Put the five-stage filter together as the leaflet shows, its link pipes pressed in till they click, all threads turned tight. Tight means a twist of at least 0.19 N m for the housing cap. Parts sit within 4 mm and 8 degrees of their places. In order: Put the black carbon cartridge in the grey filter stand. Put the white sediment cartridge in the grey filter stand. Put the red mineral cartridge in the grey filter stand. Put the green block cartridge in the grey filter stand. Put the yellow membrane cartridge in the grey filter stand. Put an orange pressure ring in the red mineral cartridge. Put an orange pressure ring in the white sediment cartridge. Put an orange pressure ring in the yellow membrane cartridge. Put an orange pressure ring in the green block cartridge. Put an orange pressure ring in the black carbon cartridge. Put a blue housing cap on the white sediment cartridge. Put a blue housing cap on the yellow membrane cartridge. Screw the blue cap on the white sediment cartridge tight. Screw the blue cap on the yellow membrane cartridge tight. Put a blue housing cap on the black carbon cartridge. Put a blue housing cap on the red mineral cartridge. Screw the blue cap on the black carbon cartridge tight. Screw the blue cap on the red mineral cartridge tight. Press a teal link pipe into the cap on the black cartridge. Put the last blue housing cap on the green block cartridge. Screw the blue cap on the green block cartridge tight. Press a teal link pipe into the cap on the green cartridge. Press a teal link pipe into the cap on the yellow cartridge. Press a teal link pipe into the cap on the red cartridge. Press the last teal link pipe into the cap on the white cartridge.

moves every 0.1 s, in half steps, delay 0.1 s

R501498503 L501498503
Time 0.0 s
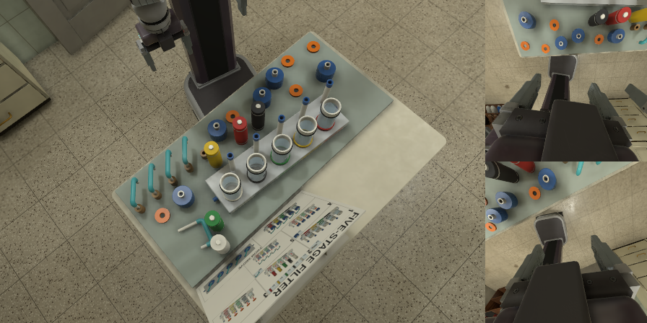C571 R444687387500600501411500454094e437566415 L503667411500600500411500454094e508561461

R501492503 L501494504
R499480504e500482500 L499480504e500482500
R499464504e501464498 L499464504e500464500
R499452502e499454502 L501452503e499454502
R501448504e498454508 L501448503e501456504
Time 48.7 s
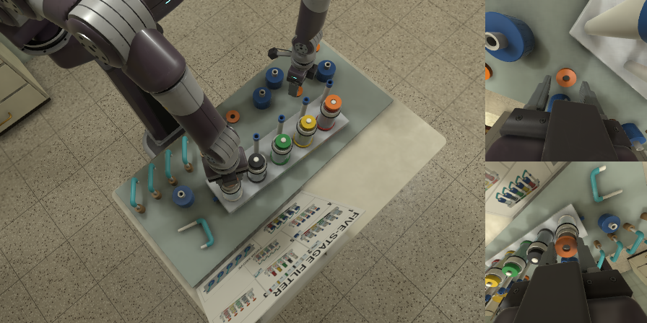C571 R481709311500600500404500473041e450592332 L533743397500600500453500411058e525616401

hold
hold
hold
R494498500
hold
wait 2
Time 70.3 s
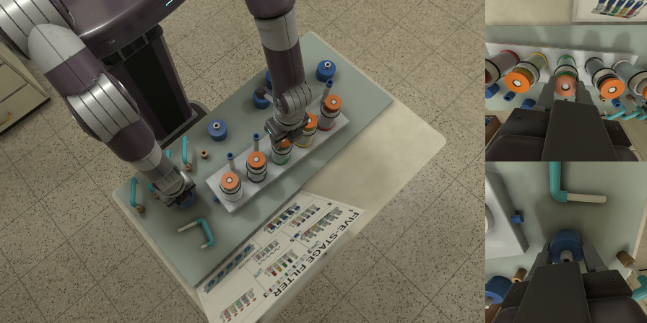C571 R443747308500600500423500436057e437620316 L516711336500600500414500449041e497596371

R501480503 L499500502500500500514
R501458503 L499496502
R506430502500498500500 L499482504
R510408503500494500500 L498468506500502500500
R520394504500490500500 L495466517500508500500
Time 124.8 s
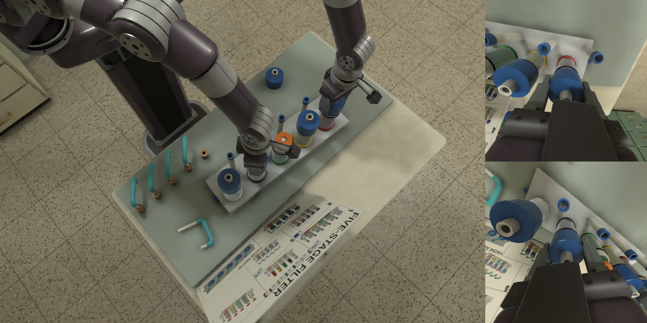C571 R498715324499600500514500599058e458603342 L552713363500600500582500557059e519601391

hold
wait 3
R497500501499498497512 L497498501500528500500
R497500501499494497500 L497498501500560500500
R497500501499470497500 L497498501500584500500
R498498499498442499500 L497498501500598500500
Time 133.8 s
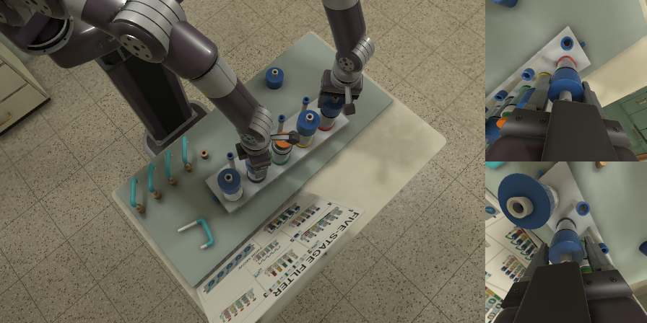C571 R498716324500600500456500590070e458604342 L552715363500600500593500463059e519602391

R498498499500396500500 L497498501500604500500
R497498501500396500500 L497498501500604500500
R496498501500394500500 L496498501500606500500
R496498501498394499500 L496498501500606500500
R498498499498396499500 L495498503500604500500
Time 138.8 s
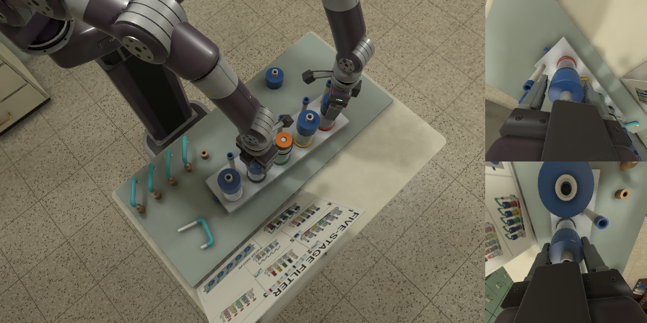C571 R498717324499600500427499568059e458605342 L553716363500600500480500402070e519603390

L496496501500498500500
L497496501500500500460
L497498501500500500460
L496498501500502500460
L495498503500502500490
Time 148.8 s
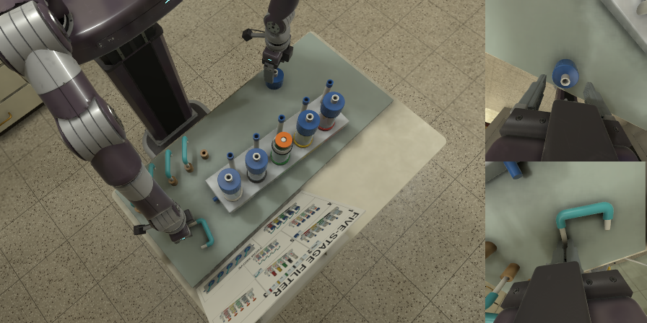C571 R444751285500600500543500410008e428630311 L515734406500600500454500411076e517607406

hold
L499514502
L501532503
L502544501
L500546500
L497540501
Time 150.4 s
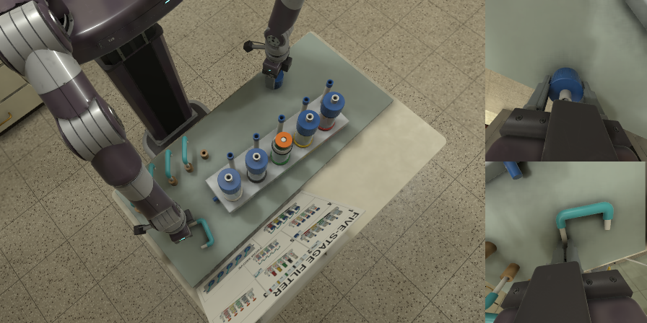C571 R444751285500600500543500410008e428630311 L516744406500600500454500411059e518616405

L499422462500510500500
L500416439500514500500
L500418420500518500500
L502424408499518502500
L501428402499516502500
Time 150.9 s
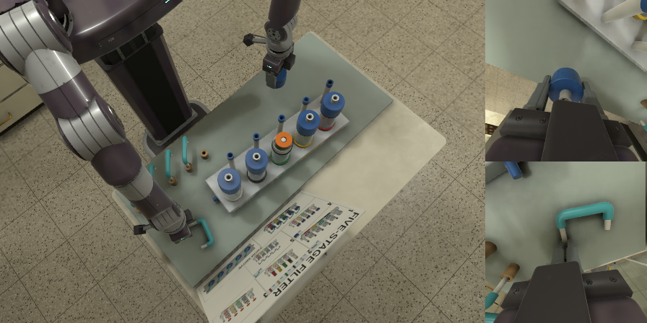C571 R444751285500600500543500410008e428630311 L516723391501600500444501417059e510595394

L505434399501514503500
Re501502498 L505440399e466460456
L501446404500482500500
L500456412498456499500
L501466429498432499500
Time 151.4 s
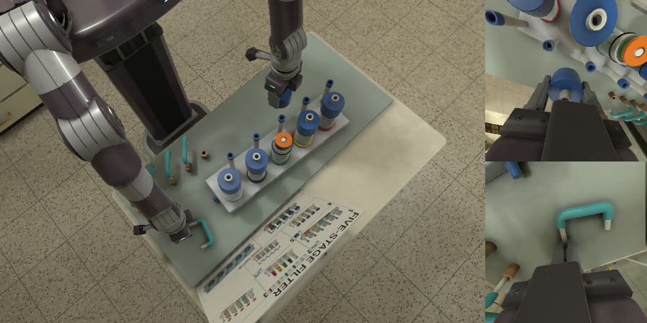C571 R444751285500600500543500410008e428630311 L516707364501600501446501416059e500584383

L500474448498414499500
L502478454498406499500
L501480456498408499500
L501482458497406501500
L501484456498406499500
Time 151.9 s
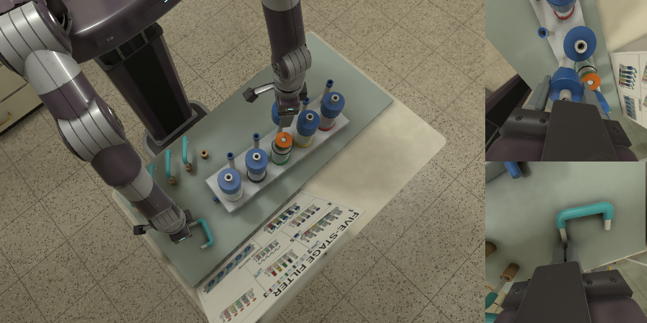C571 R444751285500600500543500410008e428630311 L517701349501600500525500403059e497584379

L501488456500406500500
L501492458498408499500
L500502466498424499500
L500512475498442499500
L500520487498466499500
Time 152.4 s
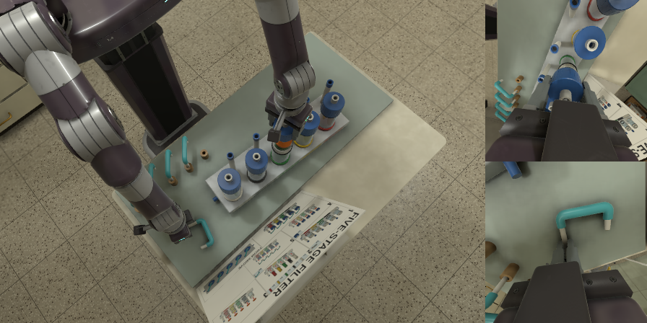C571 R444751285500600500543500410008e428630311 L517700338500600500587500451059e495588375

L499524497
L499516502
hold
L499498504500500500500
hold
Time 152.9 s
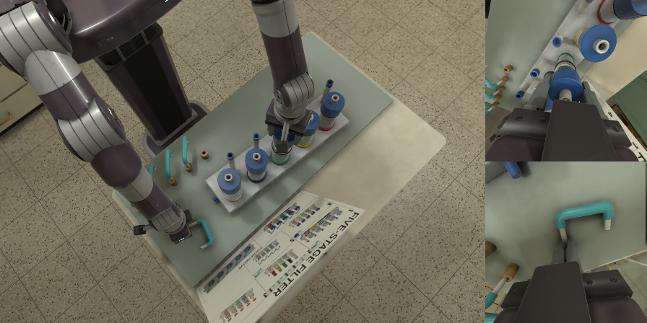C571 R444751285500600500543500410008e428630311 L517704337500600500591500460059e496591374

hold
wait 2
L499512502
L497526503
L497530503
L497528501
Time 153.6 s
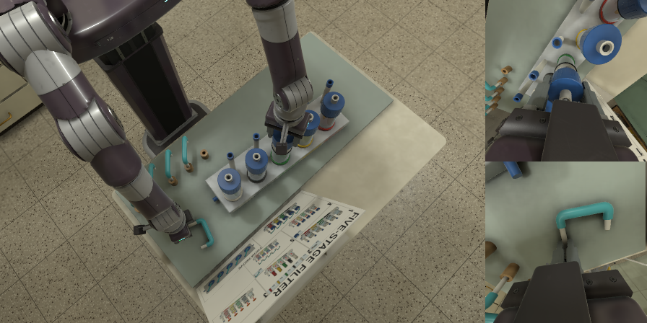C571 R444751285500600500543500410008e428630311 L516709337500600500591500460059e496595373

L499522502
L499516502500504500500
L499508504500530500500
L501504503498558499500
L501504503500584500500
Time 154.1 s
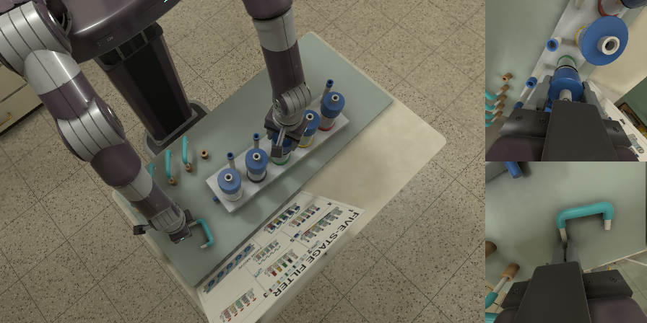C571 R444751285500600500543500410008e428630311 L516712336500600500580500440059e496599372

L501504503500602500500
L499504504500610500500
L499504504500608500500
L499504504500610500500
L499504504500610500500
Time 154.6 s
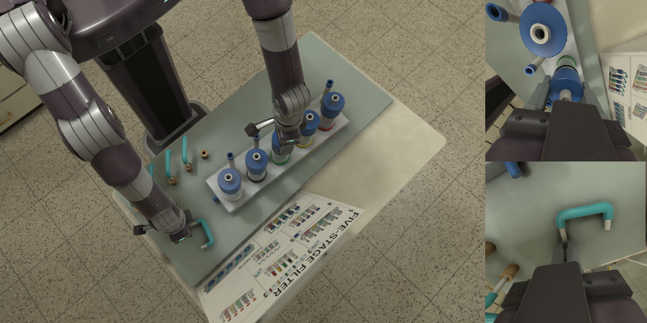C571 R444751285500600500543500410008e428630311 L516712336501600500494500400059e496599372

L499504504500610500500
L499504504500610500500
L501504504502610501500
L501504504502610501500
L501504504502610501500
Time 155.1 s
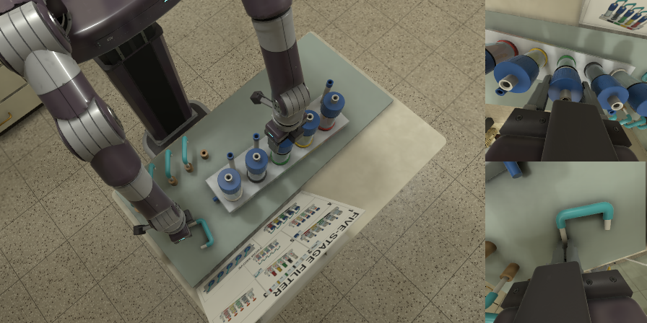C571 R444751285500600500543500410008e428630311 L516712336501600500411500454059e496599372

L501504504502608501500
L501504504502608501500
L501504504502608501500
L501504504502610501500
L501504504502610501500
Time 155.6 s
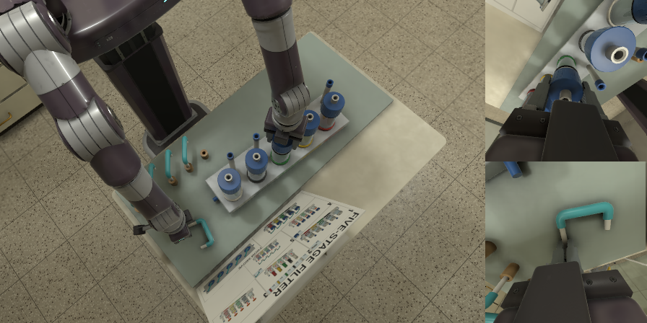C571 R444751285500600500543500410008e428630311 L516713336500600499414501552059e496599372

L501504504502610501500
L501504504502610501500
L501504504502608501500
L501504504502608501500
L501504504503610499500
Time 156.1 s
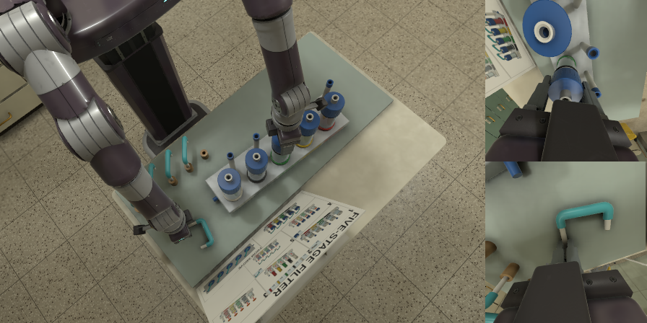C571 R444751285500600500543500410008e428630311 L516713336500600499500501600059e496599372

L501504504503606499500
L501504504503594499500
L501504504503576499500
L501504504503544499500
L501504503503516499512
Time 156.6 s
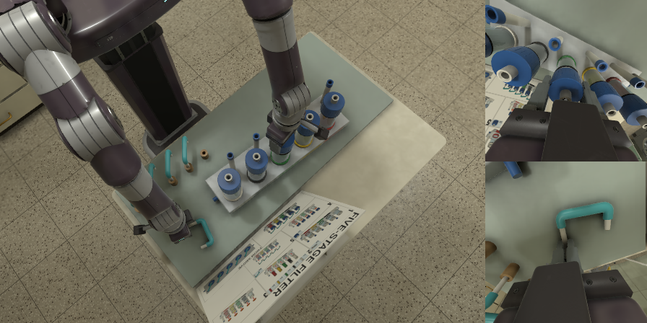C571 R444751285500600500543500410008e428630311 L516713336500600499568501573059e497599372

hold
hold
hold
L499498504500494500500
L498498506498470499500
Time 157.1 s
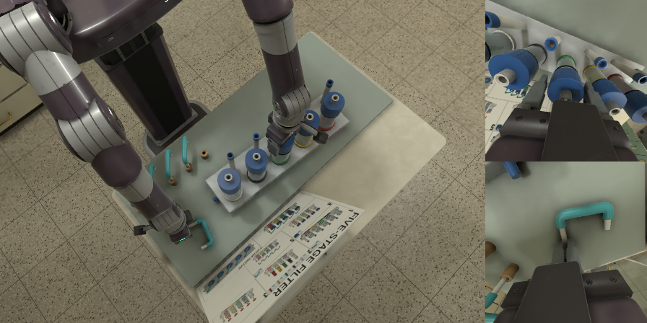C571 R444751285500600500543500410008e428630311 L516714336500600500568500573071e496600372

L499498504498444499500
L499498502500420500500
L501498503500402500500
L499498502501394498500
L499498502500396500500
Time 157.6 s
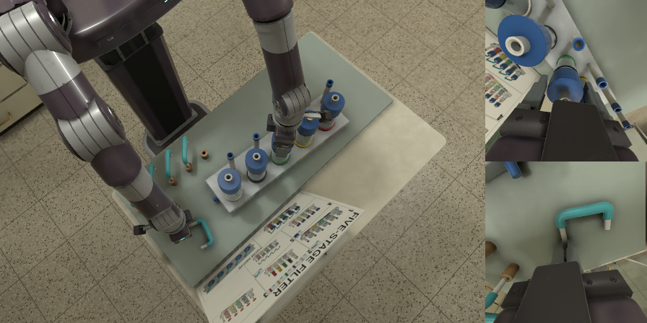C571 R444751285500600500543500410008e428630311 L516714337500600500497500600071e496600372

L499498502500396500500
L499498504500396500500
L499498504500396500500
L499498502500396500500
L499498502500394500500
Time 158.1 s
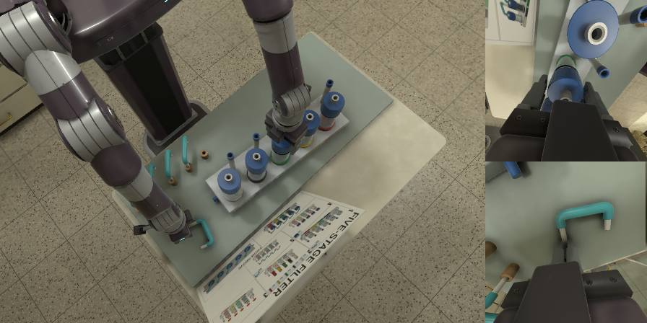C571 R444751285500600500543500410008e428630311 L516714337500600500415500552071e496600372

L499498502501396498500
L499498502501396498500
L499498502500394500500
L499498504498394499500
L499498504498396499500
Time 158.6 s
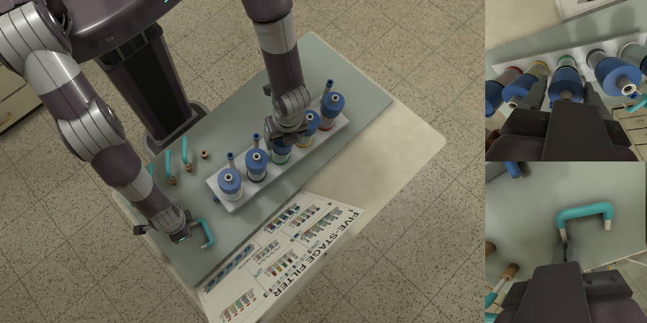C571 R444751285500600500543500410008e428630311 L516714337501600500410501457071e496600372

L499498502500396500500
L499498502500396500500
L499500502500396500500
L499500504498394499500
L499498504498394499500
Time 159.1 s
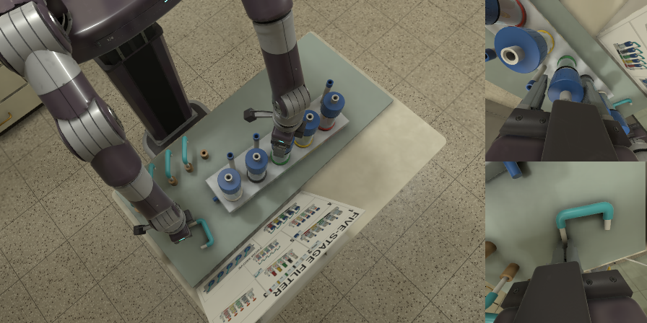C571 R444751285500600500543500410008e428630311 L516714336500600500487500401071e496600372

L499498502500396500500
L499498502500394500500
L499498502500394500500
L499498502500396500500
L499498504499396497500
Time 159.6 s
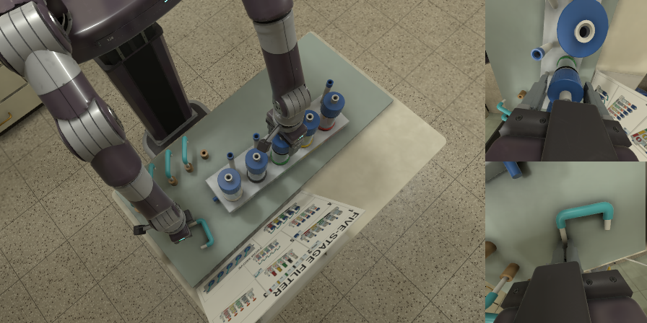C571 R444751285500600500543500410008e428630311 L516714336500600500577500436071e497600372

L499498504499396497500
L499498502500398500500
L499498502500412500500
L499498502500430500500
L499498502500460500500
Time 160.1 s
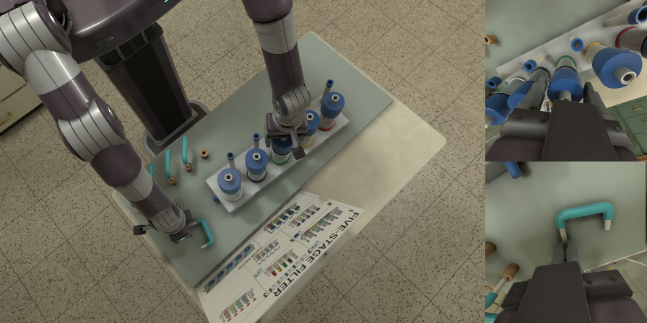C571 R444751285500600500543500410008e428630311 L516714336500600500599500517071e496600372

hold
hold
L499498504500500500460
L499498504500500500460
L499498502498500499460
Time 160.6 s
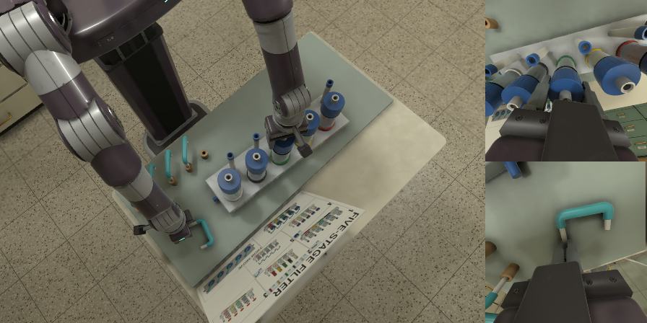C571 R444751285500600500543500410008e428630311 L516714336500600500597500523058e496600372

L501498503498500499490
L501498503500500500490
L501498503500500500490
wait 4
L501498503500528500500
L501500503500560500500
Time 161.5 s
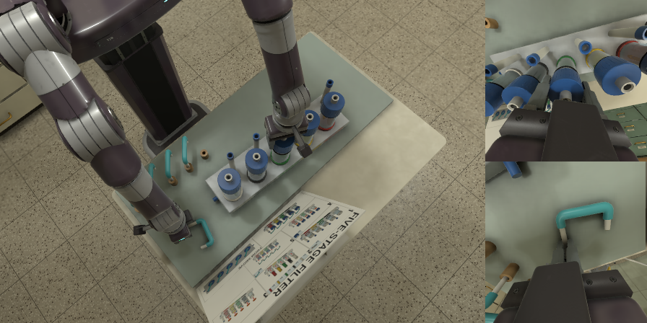C571 R444751285500600500543500410008e428630311 L516714336500600500599500515058e496600372

L501500503500584500500
L501500504500598500500
L501500504500606500500
L501500504500606500500
L501500504500608500500
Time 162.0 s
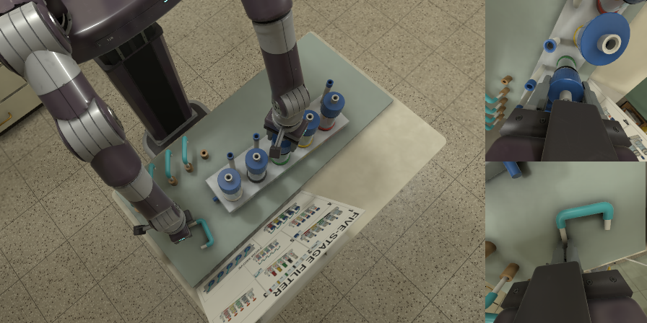C571 R444751285500600500543500410008e428630311 L516714336501600500573500432058e496600372

L501500504500606500500
L501500504500608500500
L501500504502608501500
L501500504502606501500
L501500504502606501500
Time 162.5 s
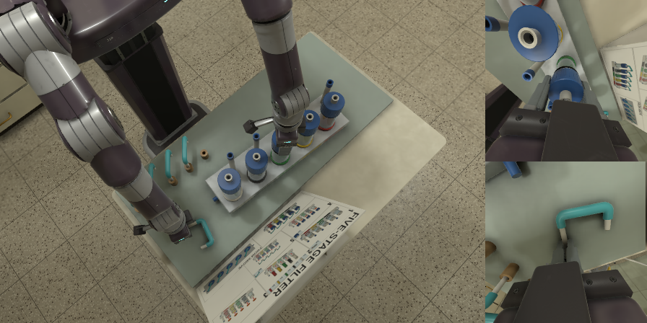C571 R444751285500600500543500410008e428630311 L516714336501600499483500402058e496600372

L501500504502606501500
L501500504502606501500
L501500504502606501500
L501500504502606501500
L501500504502608501500
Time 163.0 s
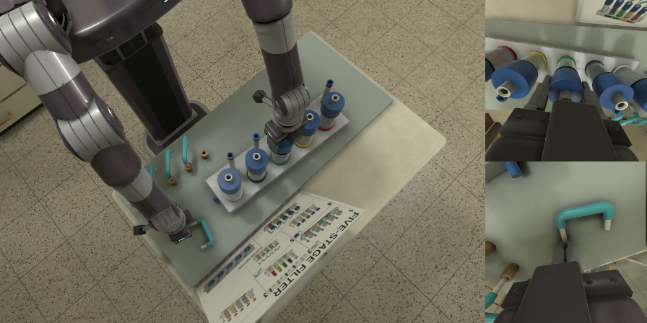C571 R444751285500600500543500410008e428630311 L516714336500600499408500461058e496600372

L501500504502606501500
L501500504502604501500
L501500504503606499500
L501500504503606499500
L501500504502606501500
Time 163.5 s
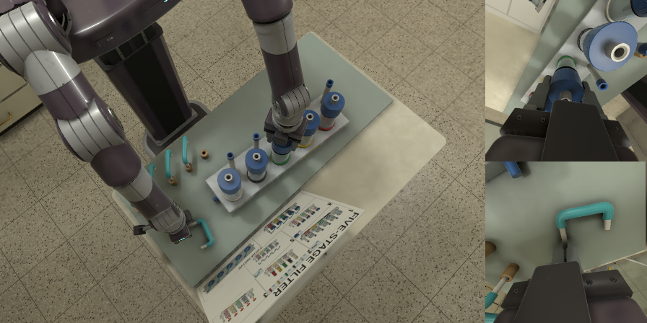C571 R444751285500600500543500410008e428630311 L516714336500600499417500556058e497600372

L501500504501606498500
L501500504501604498500
L501500504502604501500
L501500504500604500500
L501500504500606500500
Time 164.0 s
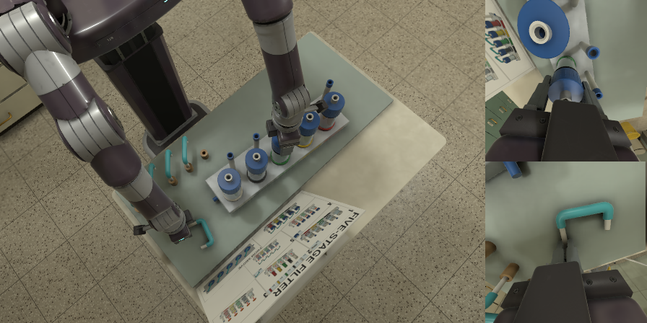C571 R444751285500600500543500410008e428630311 L516714336500600500503500600058e497600372

L501500504501602498500
L501500504500590500500
L501500504500572500500
L501500504501542498500
L501500504500514500512
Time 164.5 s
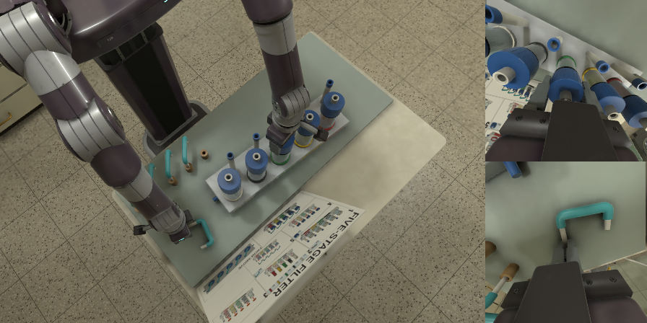C571 R444751285500600500543500410008e428630311 L516714336500600500568500573058e497600372

hold
L501498503501494498500
L499498502501470498500
L499498502500442500500
L499498502500418500500
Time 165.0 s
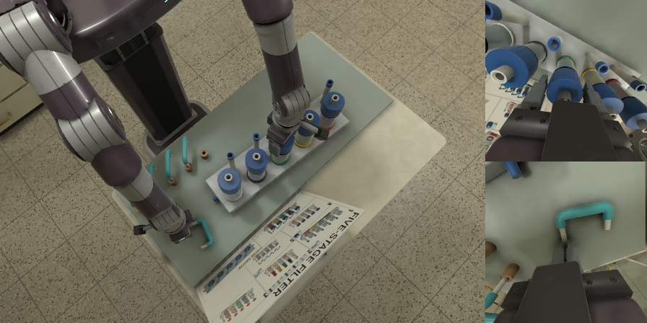C571 R444751285500600500543500410008e428630311 L516715337500600500551500586070e497601372

L499498502501402498500
L499498502501398498500
L499498502498396499500
L499498502498394499500
L499498504500394500500
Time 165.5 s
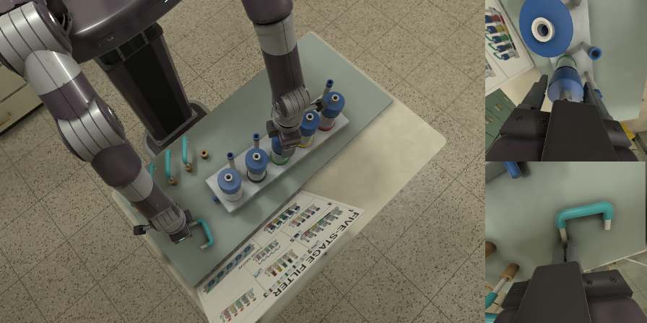C571 R444751285500600500543500410008e428630311 L516715337500600500459500591070e497600372

L499498502500394500500
L499498502500396500500
L499498502500396500500
L499498502500396500500
L499498504500394500500
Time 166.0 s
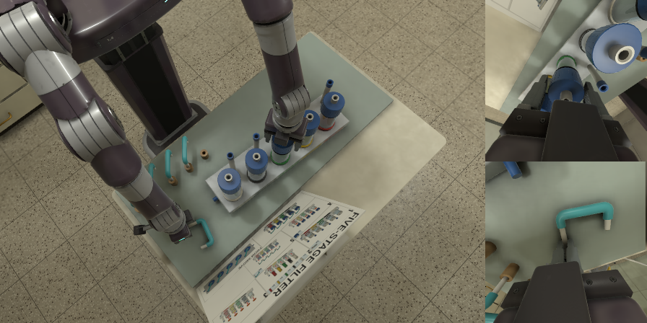C571 R444751285500600500543500410008e428630311 L516715336500600500401500515070e497601372

L499498504500396500500
L499498502500396500500
L499498502500396500500
L499498504500394500500
L499498504500394500500
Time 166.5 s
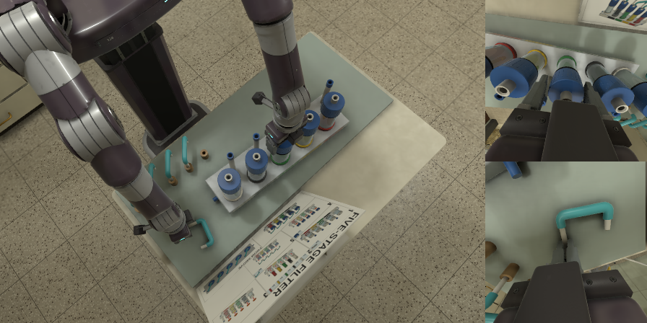C571 R444751285500600500543500410008e428630311 L516715337500600500434500425070e497601372

L499498502501396498500
L499498502501396498500
L499498502498396499500
L499498502498396499500
L499498504500396500500
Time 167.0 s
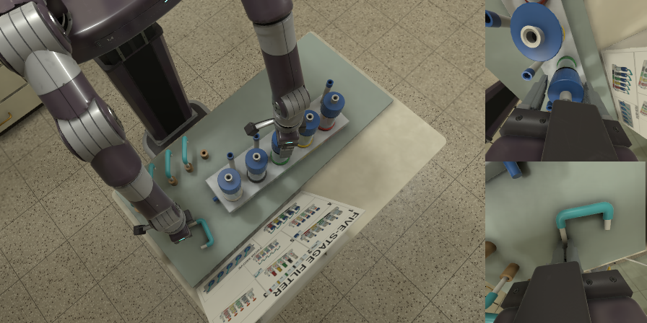C571 R444751285500600500543500410008e428630311 L516715336500600500527500404070e497601372

L499498504500394500500
L499498502499396497500
L499498502499394497500
L499498502500396500500
L499500502500398500500
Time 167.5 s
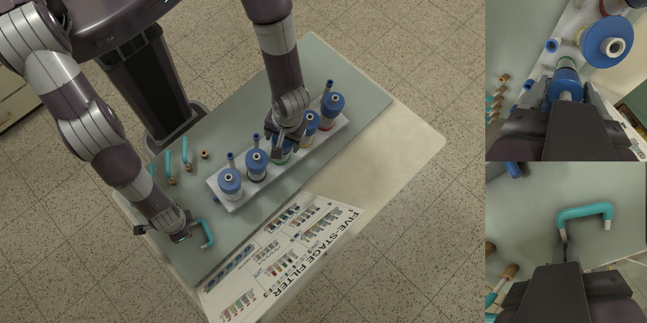C571 R444751285500600500543500410008e428630311 L516715336500600500596500471070e496601372

L499500502500410500500
L499498504498428499500
L499496504498460499500
L499498502
hold
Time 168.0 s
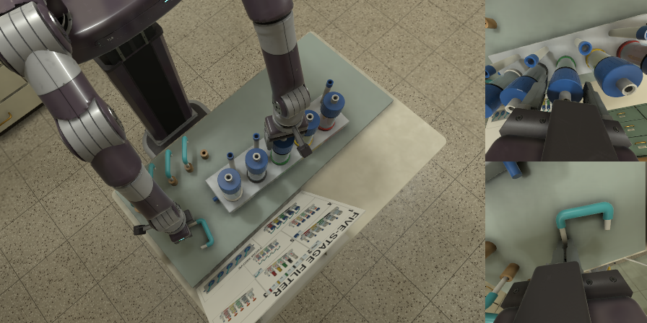C571 R444751285500600500543500410008e428630311 L516715337500600500597500523070e497601372

L499498502500500500460
L499498502500500500460
L501498504500500500460
L501498504500500500490
L501498504500500500490
L501498504500500500490
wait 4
L501498504500530500500
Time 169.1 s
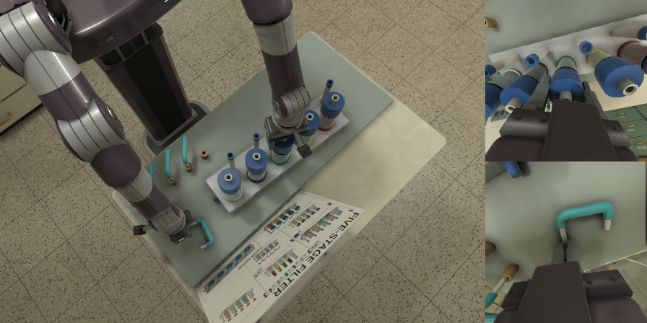C571 R444751285500600500543500410008e428630311 L516715336500600500597500523059e497601372

L501498504500560500500
L501498504500584500500
L501498504500598500500
L501498504500604500500
L501498504500608500500
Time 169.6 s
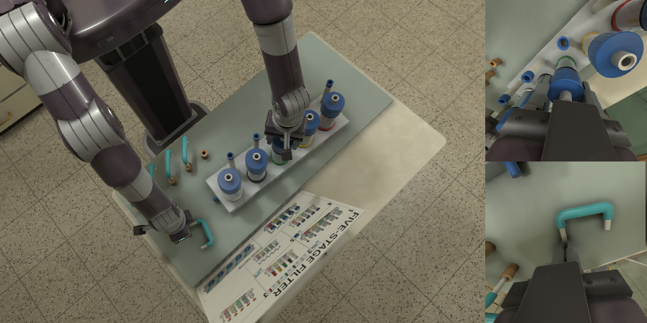C571 R444751285500600500543500410008e428630311 L516715336500600500590500457059e496601372

L501498504500608500500
L501498504500606500500
L501498504500606500500
L501498504500606500500
L501500504502606501500
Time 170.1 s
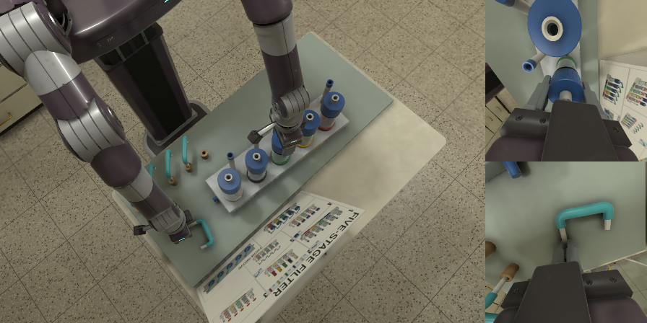C571 R444751285500600500543500410008e428630311 L516715336500600500512500401059e496601372

L501500504502606501500
L501500504500608500500
L501500504502606501500
L501500504502606501500
L501500504500606500500
